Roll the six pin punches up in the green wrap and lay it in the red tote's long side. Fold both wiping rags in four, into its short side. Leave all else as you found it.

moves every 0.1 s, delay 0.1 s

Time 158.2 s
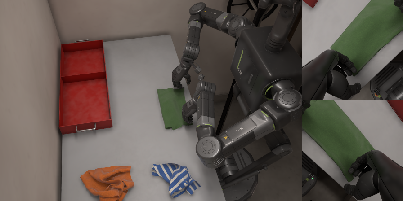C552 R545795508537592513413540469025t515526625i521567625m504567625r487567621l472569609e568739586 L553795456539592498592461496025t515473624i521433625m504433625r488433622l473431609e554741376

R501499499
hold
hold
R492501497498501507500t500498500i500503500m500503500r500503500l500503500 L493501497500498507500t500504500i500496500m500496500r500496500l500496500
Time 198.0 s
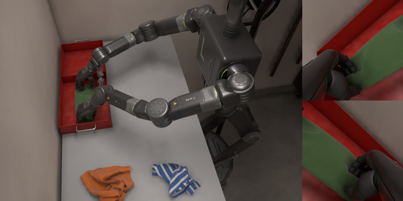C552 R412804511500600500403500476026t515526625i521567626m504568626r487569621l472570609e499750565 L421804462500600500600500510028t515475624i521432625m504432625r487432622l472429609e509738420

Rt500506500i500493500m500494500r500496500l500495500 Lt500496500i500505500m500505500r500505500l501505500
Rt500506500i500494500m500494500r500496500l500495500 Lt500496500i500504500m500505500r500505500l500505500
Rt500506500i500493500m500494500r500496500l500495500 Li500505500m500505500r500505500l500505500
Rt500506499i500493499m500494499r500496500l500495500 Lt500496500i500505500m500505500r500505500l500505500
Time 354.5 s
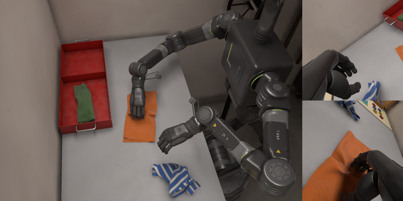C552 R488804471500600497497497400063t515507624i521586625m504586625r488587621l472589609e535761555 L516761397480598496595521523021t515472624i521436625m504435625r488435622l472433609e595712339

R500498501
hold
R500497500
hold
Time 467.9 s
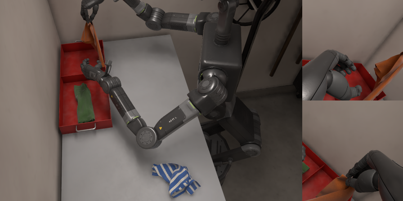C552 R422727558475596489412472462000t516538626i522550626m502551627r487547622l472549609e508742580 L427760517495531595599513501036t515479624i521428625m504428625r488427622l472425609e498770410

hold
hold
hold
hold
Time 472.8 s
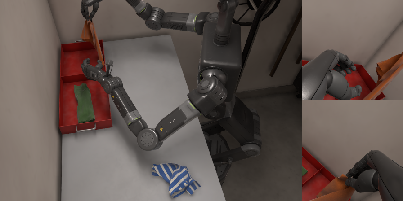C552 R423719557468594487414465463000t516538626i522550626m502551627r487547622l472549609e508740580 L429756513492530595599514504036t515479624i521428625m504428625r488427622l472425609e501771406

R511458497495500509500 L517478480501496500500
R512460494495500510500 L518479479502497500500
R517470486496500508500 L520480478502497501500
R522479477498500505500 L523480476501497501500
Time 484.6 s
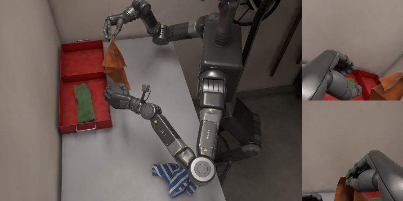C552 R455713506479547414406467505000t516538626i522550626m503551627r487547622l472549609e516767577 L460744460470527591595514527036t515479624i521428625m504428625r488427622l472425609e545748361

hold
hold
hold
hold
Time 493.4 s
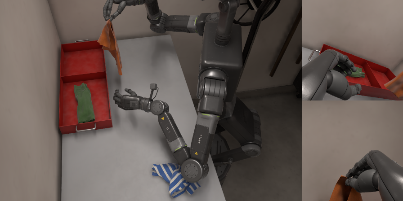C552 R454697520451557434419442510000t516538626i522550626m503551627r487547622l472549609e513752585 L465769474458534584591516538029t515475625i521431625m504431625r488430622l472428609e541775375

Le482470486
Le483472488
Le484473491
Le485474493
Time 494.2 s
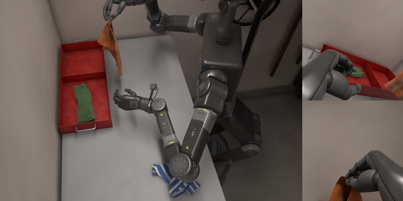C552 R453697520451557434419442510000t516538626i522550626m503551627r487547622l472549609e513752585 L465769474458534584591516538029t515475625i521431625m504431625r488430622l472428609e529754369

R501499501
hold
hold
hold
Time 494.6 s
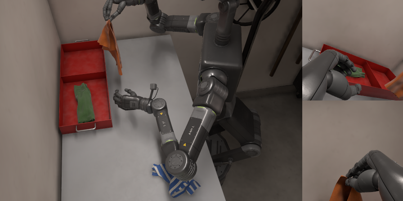C552 R453697520451557434419442510000t516538626i522550626m503551627r487547622l472549609e513752585 L465769474458534584591516538029t515475625i521431625m504431625r488430622l472428609e527752369

hold
hold
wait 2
L501495511501503500500t500501499i500498500m500499500r500499500l500499500
L501491521501506501500t500502499m500498500r500498500l500498500
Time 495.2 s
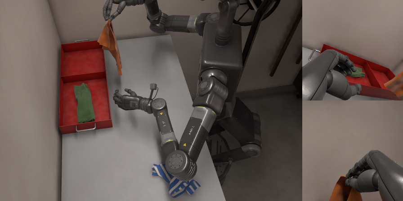C552 R453697520451557434419442510000t516538626i522550626m503551627r487547622l472549609e513752585 L465769475459534584591516538029t515475625i521431625m504431625r488430622l472428609e527752369

L501488526501508501500t500502500e484505511
L501489527501508501500e483504511
L501489527501508501500
L501491527501507500500
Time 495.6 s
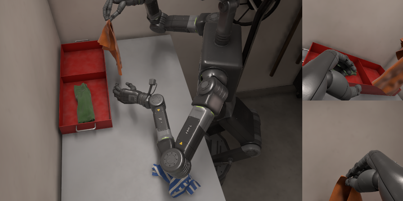C552 R453697520451557434419442510000t516538626i522550626m503551627r487547622l472549609e513752585 L466765485468532589594517528033t514478624i521429625m504429625r488428622l472426609e520755374

L499494523501506500500
L498498521501504500500
L497501518
L497503517500501500500
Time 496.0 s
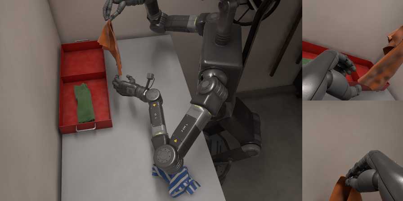C552 R453697520451557434419442510000t516538626i522550626m503551627r487547622l472549609e513752585 L466763494474531592596516521033t514478625i521429625m504429625r488428622l472426609e514759380

L496504516500501500500
L496504516500502500500e489506513
L496504516e489505513
L497504515500501501500e490505512
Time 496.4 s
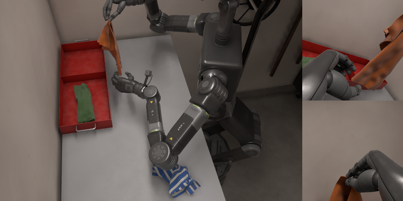C552 R453697520451557434419442510000t516538626i522550626m503551627r487547622l472549609e513752585 L464765501476531592597516519033t514478625i521429625m504429625r488428622l472426609e510762386

L498502509e494504508
L500500504e498502503
Le500501500
hold
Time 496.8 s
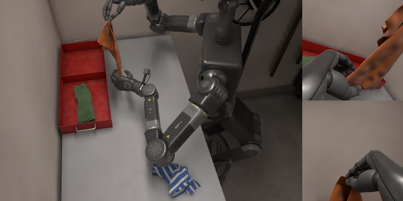C552 R453697520451557434419442510000t516538626i522550626m503551627r487547622l472549609e513752585 L463766504477531592597517519033t514478625i521429625m504429625r488428622l472426609e509763388

hold
hold
hold
hold
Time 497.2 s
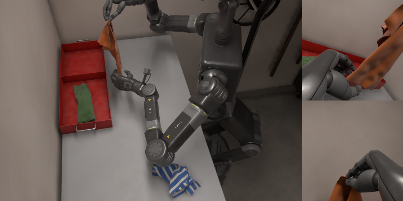C552 R453697520451557434419442510000t516538626i522550626m503551627r487547622l472549609e513752585 L463766504477531592597517519033t514478625i521429625m504429625r488428622l472426609e509763388

L502499499
hold
hold
hold
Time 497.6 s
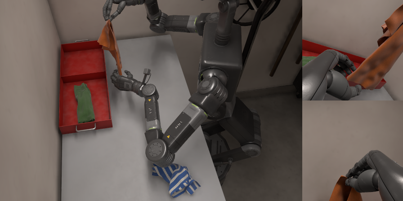C552 R453697520451557434419442510000t516538626i522550626m503551627r487547622l472549609e513752585 L463766504476531592597517519033t514478625i521429625m504429625r488428622l472426609e509763388

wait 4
Lt501494500i500503501m500504501r500505500l500505500
L501498501
Lt500494500i500504500m500505500r500505500l500505500
Lt500495500i500507500m500506500r500505500l500505500
Lt500496500m500506500r500505500l500505500
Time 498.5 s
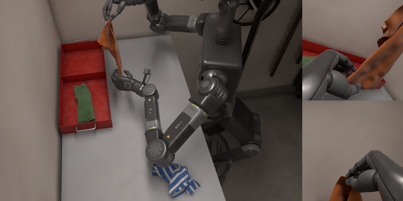C552 R453697520451557434419442510000t516538626i522550626m503551627r487547622l472549609e513752585 L463766504476531592597517519023t515471625i521433626m504434626r488433622l472431609e509763388

Lt500496500i500506500m500506500r500505500l500505500
Lt500495500i500507500m500506500r500505500l500505500
Lt500495500i500506500m500506500r500505500l500505500
Lt500495500i500507500m500506500r500505500l500505500
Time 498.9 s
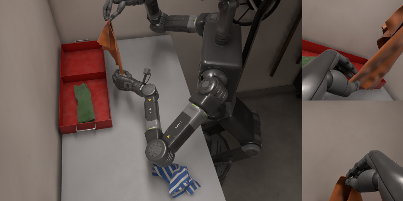C552 R453697520451557434419442510000t516538626i522550626m503551627r487547622l472549609e513752585 L463766504476531592597517519010t515466625i521441626m504441626r488440622l472438609e509763388

Lt500495500i500507500m500506500r500505500l500505500
Lt500495499i500507499m500506499r500505500l500505500
Lt500495500i500508498m500506499r500505500l501505500
Lt500494499m500506499r500506500l501505500
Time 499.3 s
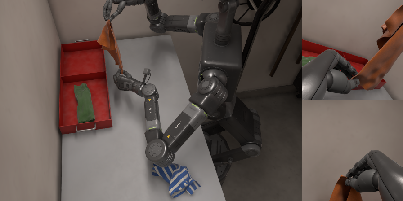C552 R453697520451557434419442510000t516538626i522550626m503551627r487547622l472549609e513752585 L463766504476531592597517519000t515462625i521447626m504448626r488446622l472444609e509763388

Lt500491497i500507498m500503499r500507500l500506500
Lt502474489i498516493m501507496
Lt505461479i497524489m501511494l500503500
Lt506457475i497526487m502512493
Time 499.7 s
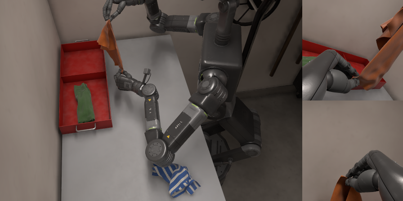C552 R453697520451557434419442510000t516538626i522550626m503551627r487547622l472549609e513752585 L463766504476531592597517519000t514461625i520448626m504451625r487453622l472450609e509763388

hold
hold
hold
Lm503511494
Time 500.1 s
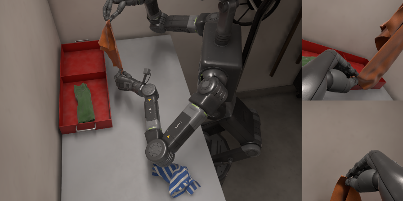C552 R453697520451557434419442510000t516538626i522550626m503551627r487547622l472549609e513752585 L463766504476531592597517519000t513459624i522449626m502452625r488453622l472451609e509763388

Lt507459476
hold
L501498501m501513493
hold
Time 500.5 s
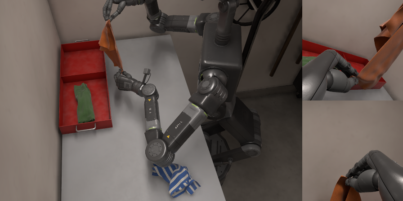C552 R453697520451557434419442510000t516538626i522550626m503551627r487547622l472549609e513752585 L463766504477531592597517519000t514458624i522449626m505450626r488453622l472451609e509763388

hold
Li496526486
hold
hold
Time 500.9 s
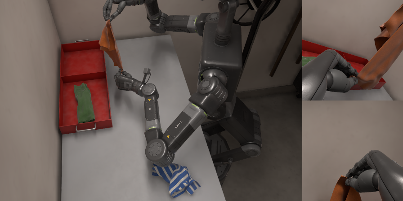C552 R453697520451557434419442510000t516538626i522550626m503551627r487547622l472549609e513752585 L463766504476531592597517519000t513457624i522449626m502451626r488453622l472451609e508763388

hold
hold
B498501503
B490505515
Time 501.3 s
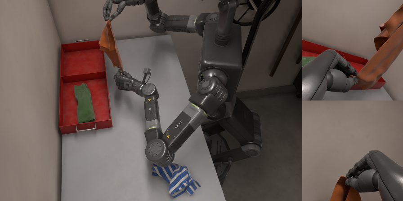C552 R453697520451557434419442510000t516538626i522550626m503551627r487547622l472549609e513752585 L463766504476531592597517519000t513457624i522449626m502451626r488453622l472451609e509763388

B479511533
B467516550
B460520562
B456521566
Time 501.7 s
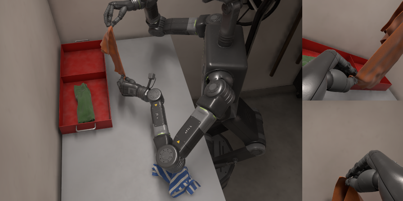C552 R460697501458557429418442502000t516538626i522550626m502551627r487547622l472549609e513752568 L471766486467531589594517529000t513457624i522449626m502451626r488453622l472451609e534763372

B457521566
B462518558
B471514545
B483508527
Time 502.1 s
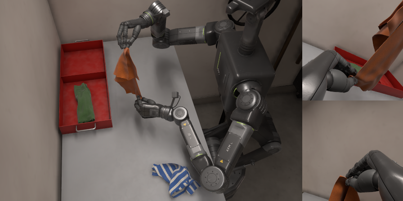C552 R477696467471557423420442487000t516538626i522550626m502551627r487547622l472549609e516752546 L491766455451530582587517546000t513457624i522449626m502451626r488453622l472451609e569763356

L497501503
hold
L496501501500500499500
hold
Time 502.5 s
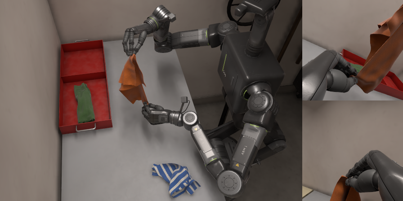C552 R479697464474557422420442485000t516538626i522550626m502551627r487547622l472549609e516752544 L493766452449531580586517548000t513457624i522449626m502451626r488453622l472451609e573763355

hold
hold
hold
hold
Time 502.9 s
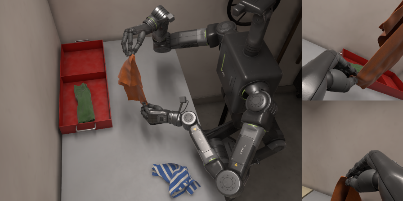C552 R480697463474557422420442484000t516538626i522550626m502551627r487547622l472549609e516752544 L494766451449531580586517548000t513457624i522449626m502451626r488453622l472451609e573762355

L500500501
hold
hold
hold
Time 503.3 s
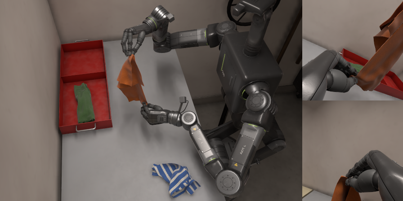C552 R479697463474557422420442484000t516538626i522550626m502551627r487547622l472549609e516752544 L493766451449531580586516548000t513457624i522449626m502451626r488453622l472451609e573763355

R502495501 L501495501e506510505
R502488501e502491497 L501488501e516524513
R503479501e503483496 L502479501e523530522
R503473501e503477495 L502473501e524528529
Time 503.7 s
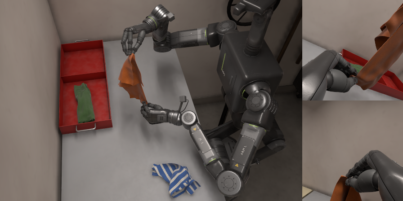C552 R480694463474557422420442484000t516538626i522550626m502551627r487547622l472549609e516749543 L493763452449531581586516548000t513457624i522449626m502451626r488453622l472451609e578770360

R501471501e503474496 L501471500e521522532
R500474501e503476497 L500474500e519517534
R499478501e503480498 L500479500e519514536
R500485501e505486499 L500486501e521512538
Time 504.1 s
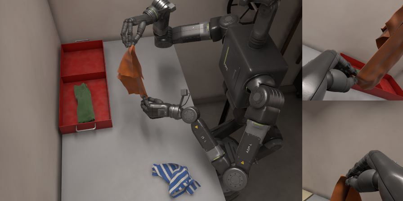C552 R480683463474557422420442484000t516538626i522550626m502551627r487547622l472549609e517739542 L493752451449531581586516548000t513457624i522449626m502451626r488453622l472451609e586777372

R500492501e504494499 Le517515535
hold
Le503508508
hold
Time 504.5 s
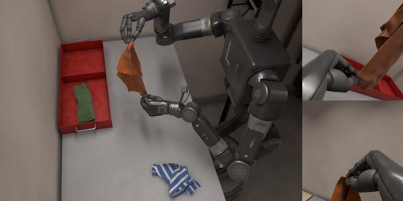C552 R479681464474557422420442484000t516538626i522550626m502551627r487547622l472549609e518738541 L493750452449531580586516548000t513457624i522449626m502451626r488453622l472451609e591781381

hold
hold
hold
hold
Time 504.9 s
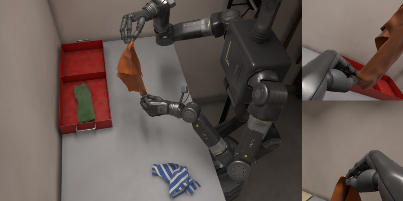C552 R479680463474557422420442484000t516538626i522550626m502551627r487547622l472549609e518737541 L493750452449531580586516548000t513457624i522449626m502451626r488453622l472451609e591781382

L501499500
hold
hold
hold
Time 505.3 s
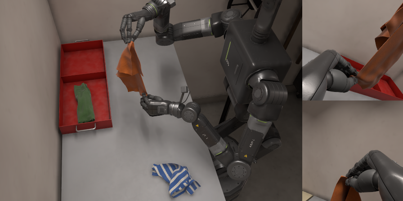C552 R479680463474557422420442484000t516538626i522550626m502551627r487547622l472549609e518737541 L493750451449531580586516548000t513457624i522449626m502451626r488453622l472451609e591781382

hold
hold
hold
hold
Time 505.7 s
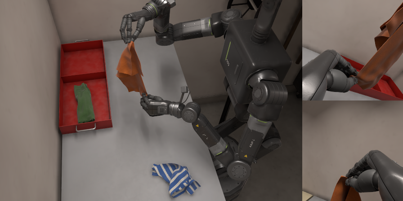C552 R479680463474557422420442484000t516538626i522550626m502551627r487547622l472549609e518737541 L493750451449531580586516548000t513457624i522449626m502451626r488453622l472451609e591781382

hold
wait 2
Le497495492
Le492484479
Le488475469
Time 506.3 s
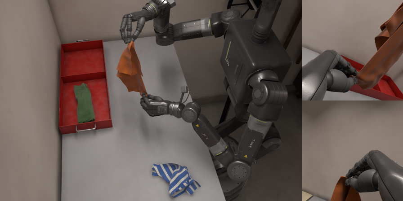C552 R479680464474557422420442484000t516538626i522550626m502551627r487547622l472549609e518737541 L493750452449531580586516548000t513457624i522449626m502451626r488453622l472451609e589778378

Le486470467
L501499500e486468469
Le485467472
Le486467476
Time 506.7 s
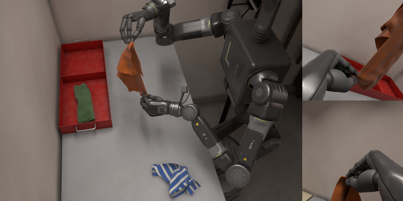C552 R479680463474557422420442484000t516538626i522550626m502551627r487547622l472549609e518737541 L493750451449531580586517548000t513457624i522449626m502451626r488453622l472451609e583766366

Le485467478
Le485466481
Le485466483
Le486466486
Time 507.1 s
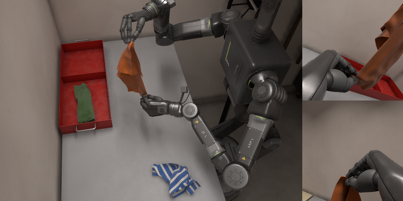C552 R479680463474557422420442484000t516538626i522550626m502551627r487547622l472549609e518737541 L493750451449530580586517549000t513457624i522449626m502451626r488453622l472451609e577753358

Le486467489
Le490476493
hold
hold
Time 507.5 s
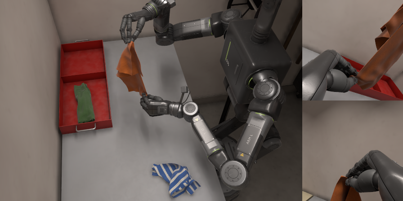C552 R479680463474557422420442484000t516538626i522550626m502551627r487547622l472549609e518737541 L493750451449531580586516548000t513457624i522449626m502451626r488453622l472451609e573743355

hold
hold
hold
hold
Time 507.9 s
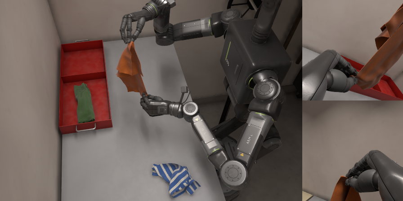C552 R479680463474557422420442484000t516538626i522550626m502551627r487547622l472549609e518737541 L493750451449531580586516548000t513457624i522449626m502450626r488453622l472451609e573743355

R497505506504504499500 L495498496493502497500
R493510512507508498500 L489498491487504493500
R490513515509510498500 L486497488484505491500
R490514515510510498500 L486497489484505491500
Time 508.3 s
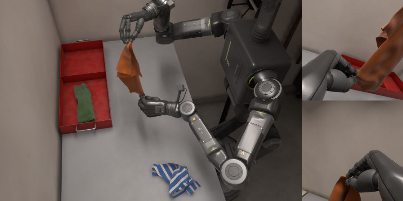C552 R477684467469563429418445487000t516538626i522551626m502551627r487547622l472549609e518736544 L490750448455545577589516542000t513457624i522449626m502450626r488453622l472451609e571735353

R491515515510510498500 L487497489483504491500
R492515515510510498500 L487497490483505492500e486463501
R491518517510510497500 L488498490483506492500e487463502
R490521518510511496500 L488499490483506493500
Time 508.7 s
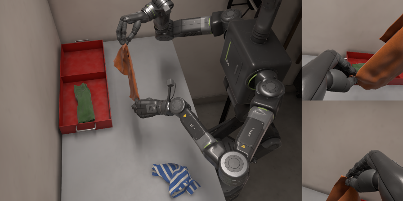C552 R472691474462574444414449492000t516538626i522551626m502551627r487547622l472549609e518734547 L484750443467567567594515532000t513457624i522449626m502450626r488453622l472451609e566720353

R490527521510511495500 L488500491483506494500
R490532524510512494500 L488501491483507494500
R490535525510512493500 L489501492483508495500
R490535525511513493500 L489501492483508495500
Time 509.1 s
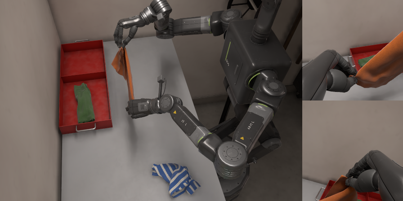C552 R468705483461583461409458500000t516538626i522551626m502551627r487547622l472549609e520736552 L479752439478583552597514519000t512457623i522449626m502450626r488453622l472451609e561710355

R491536523511512493500e503502505 L490502494483508495500e487478512
R492537522510512494500e505507510 L491502494484508495500e487479513
R493539520509511493500 L492502496485507497500
R494542517509510493500 L493502497485506498500
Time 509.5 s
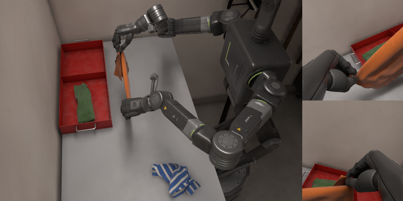C552 R464721493465591479406466510000t516538626i522551626m502551627r487547622l472549609e522739556 L475753436488593534599511506000t512456623i522448626m502450626r488453622l472451609e556702360

R495543514508510492500 L495502498486505499500
R496545512508510492500 L495502498487505500500
R497545511508509492500 L495502498487505500500
R497545511508509493500 L496502498487505500500
